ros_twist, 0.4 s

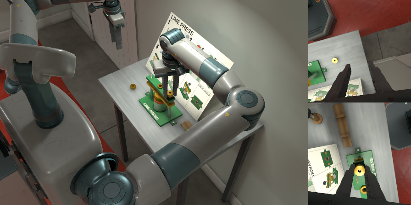R 533 84 162, 0 0 -100, -89 45 0, 26. L 534 452 189, 0 0 -100, 22 98 0, 47. Base. Camera -43 -534 1078, 41 51 -76, 77 -63 -1

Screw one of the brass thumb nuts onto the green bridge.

right_twist: {linear: {x: 0.000, y: 0.000, z: -0.008}, angular: {x: 0.00, y: 0.00, z: 0.00}}
right_gripper: {position: 0.000}
left_twist: {linear: {x: 0.000, y: 0.000, z: 0.000}, angular: {x: 0.00, y: 0.00, z: 0.00}}
left_gripper: {position: 0.047}
cmd_vel: {linear: {x: 0.000, y: 0.000}, angular: {z: 0.000}}
